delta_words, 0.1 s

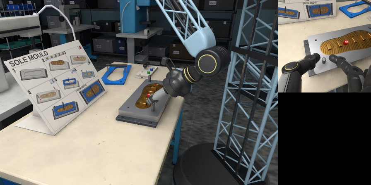R 61 356 728, -57 67 47, 63 -2 78, 23, tips 0 -24 176, 30 125 157, 0 22 178, -30 123 159. Camera 454, 0 42 91, 100 0 0

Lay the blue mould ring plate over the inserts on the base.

R right 0 tipaway 0 open 2t500498501i500499501m500502501r500502498
